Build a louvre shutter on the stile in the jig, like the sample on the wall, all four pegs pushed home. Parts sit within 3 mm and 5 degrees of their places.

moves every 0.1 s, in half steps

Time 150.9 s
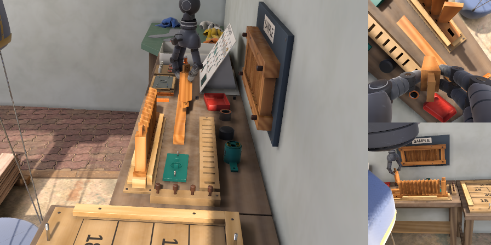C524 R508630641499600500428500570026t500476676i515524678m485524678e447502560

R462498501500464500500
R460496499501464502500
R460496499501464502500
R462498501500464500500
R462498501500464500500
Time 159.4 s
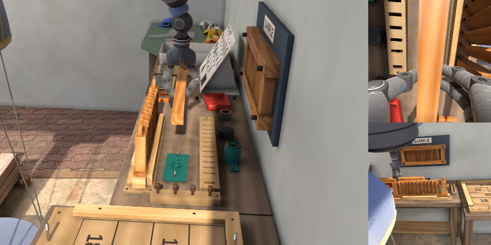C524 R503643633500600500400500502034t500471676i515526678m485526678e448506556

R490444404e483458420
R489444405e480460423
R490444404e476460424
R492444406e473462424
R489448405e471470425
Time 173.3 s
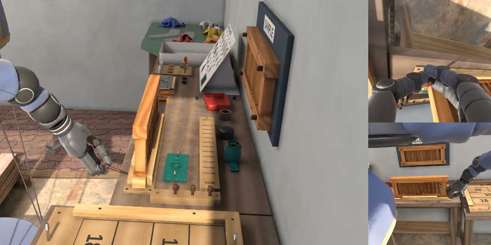C524 R450663520547583531471481594000t500488674i515498673m485515678e336538429

R505526537459460482500
R508532535467468486500e558510514
R516540531478478489500
R519538526486488493500
R513530518
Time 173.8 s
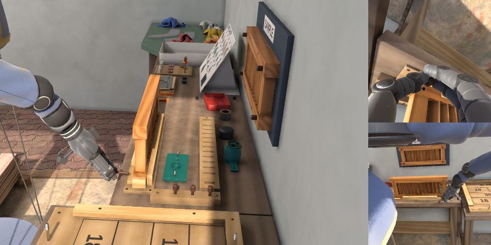C524 R454673528549584523450506586000t500488674i515498673m485515678e351542433

R508514509
Rt500520490m500473487
hold
hold
hold
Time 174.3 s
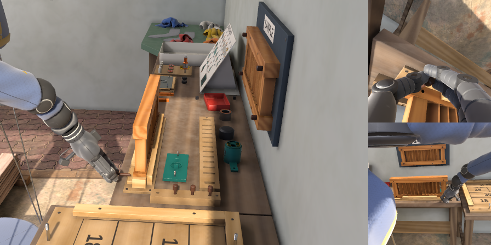C524 R455674529550584523450506586000t500488674i515498673m485515678e354543434

R502498512499498498500
R505500519500498497500
R508500519500498497500
R510498515499500496500
R512496511
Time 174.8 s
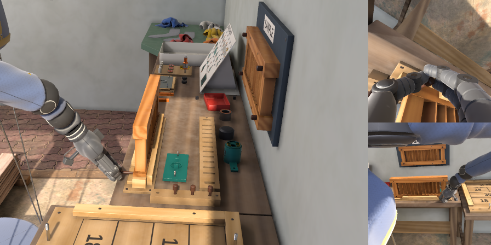C524 R457675532552582524449507586000t500488674i515498673m485515678e357544435

R514496507
R515496503
R514496501
R511496501
hold
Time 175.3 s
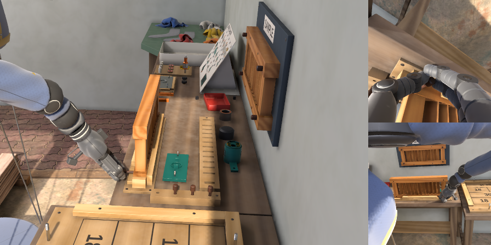C524 R459675532551582524449507586000t500489674i515498673m485515678e359544436

Rt500519491m500472486
hold
Rt500515493i500493496m500478490
Rt500505498i500498499m500492497
R503496500t500499500i500501500m500501500
Rt500498500i500502500m500502500
R504496502500500500500t500497500i500503500m500502500
Rt500496500i500504500m500503500
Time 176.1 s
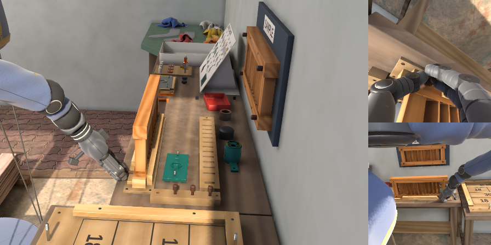C524 R460675533551582524449507586002t500485675i515501673m485518678e359545436

Rt500488501i500518503m500508500
R491494502501506502500t500485502i500519504m500506500e500496500
R480494501504514505500t500485502i500517504e497496500
R469496500506528511500t500489501e497494497
R462496498510540515500t500500501i500505501
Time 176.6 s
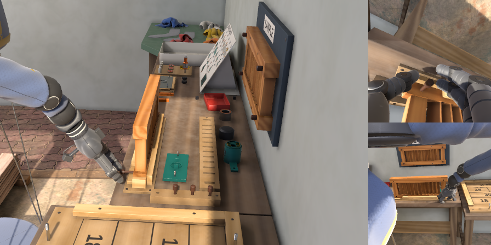C524 R456674532550584519463501593033t500468676i515522678m485524679e359543436

R472496495513546518500t500505500
R480500491513548518500t500506500
R488500492508542516500
R492498494506532513500
R502496496505520509500
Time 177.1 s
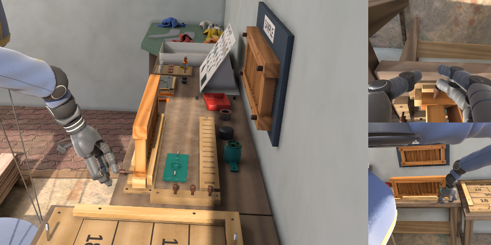C524 R452674529543590510499489599028t500474677i515524678m485524679e362543438

R509496498502510506500
R514498501
R520496502e518496509
R528496500e517494504
R534496500
